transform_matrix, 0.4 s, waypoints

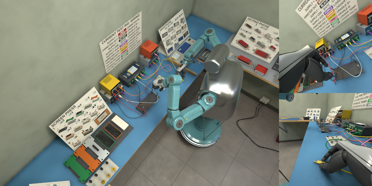R 367 -85 16, -43 45 -78, 72 69 0, 0, tips 15 35 124, 18 55 125, 7 43 68. L 469 309 305, 1 -3 -100, -100 -7 0, 11, tips 15 -28 125, 15 -66 125, 6 -43 74. Base. Camera 248 1055 1474, 24 -48 -85, -90 -44 -1
right matrix: -0.542 0.724 -0.426 0.367 0.567 0.689 0.451 -0.085 0.621 0.003 -0.784 0.016; gripper: 0.000; thumb: 0.015 0.035 0.124; index: 0.018 0.055 0.125; middle: 0.007 0.043 0.068
left matrix: 0.069 -0.998 0.007 0.469 -0.997 -0.069 -0.033 0.309 0.033 -0.004 -0.999 0.305; gripper: 0.011; thumb: 0.015 -0.028 0.125; index: 0.015 -0.066 0.125; middle: 0.006 -0.043 0.074
base: 0.000 0.000 0.000

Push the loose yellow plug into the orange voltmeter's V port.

right matrix: -0.526 0.741 -0.417 0.372 0.581 0.671 0.460 -0.088 0.621 0.000 -0.784 0.034; thumb: 0.016 0.042 0.122; index: 0.017 0.049 0.123; middle: 0.007 0.044 0.064
left thumb: 0.014 -0.028 0.124; index: 0.015 -0.065 0.125
